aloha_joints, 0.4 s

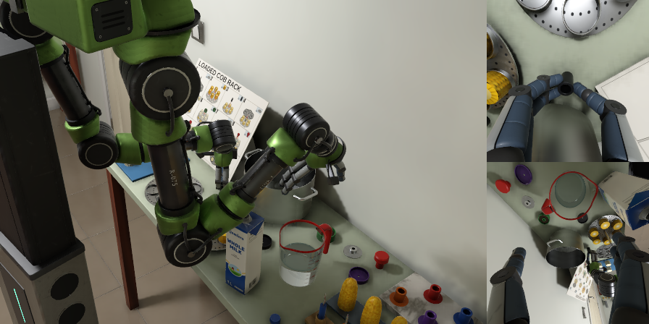R joints 27 -1 138 13 -94 -163, 445 -322 1167, 18 29 -94, -86 50 -1, 126, tips 0 -75 145, 12 74 147, -12 74 147. L joints -27 9 82 -37 -75 -109, 528 68 905, 0 0 -100, 78 63 0, 14, tips 0 15 145, 12 -16 146, -12 -17 146. Torso joints 785. Base. Camera -398 -859 1902, 61 55 -57, 69 -72 3
[-0.466, 0.155, 1.430, -0.653, -1.313, -1.909, 0.11, 0.000, 0.015, 0.145, 0.012, -0.016, 0.146, -0.012, -0.017, 0.146, 0.463, -0.018, 2.413, 0.225, -1.639, -2.843, 1.00, 0.000, -0.075, 0.145, 0.012, 0.074, 0.147, -0.012, 0.074, 0.147, 0.785, 0.000, 0.000, 0.000]

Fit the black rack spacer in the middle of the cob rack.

[-0.514, 0.121, 1.598, -0.646, -1.441, -1.965, 0.00, 0.000, 0.003, 0.141, 0.012, -0.006, 0.142, -0.012, -0.007, 0.143, 0.464, -0.019, 2.414, 0.227, -1.639, -2.843, 1.00, 0.000, -0.076, 0.146, 0.012, 0.074, 0.147, -0.012, 0.074, 0.147, 0.785, 0.000, 0.000, 0.000]
